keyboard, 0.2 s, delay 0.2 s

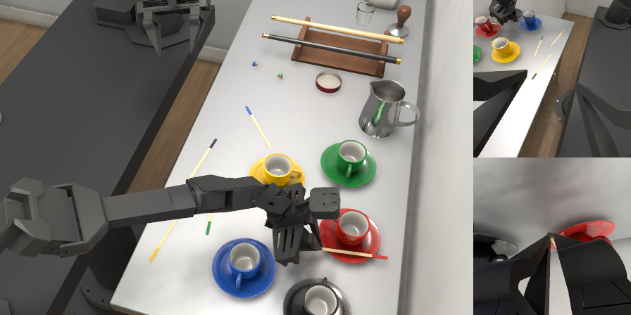R 156 803 403, 64 77 -10, 15 0 99, 5. L -125 647 775, 5 64 -77, -98 18 9, 66. Camera 835, 0 80 60, 100 0 0

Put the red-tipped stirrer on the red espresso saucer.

R> f1 x5
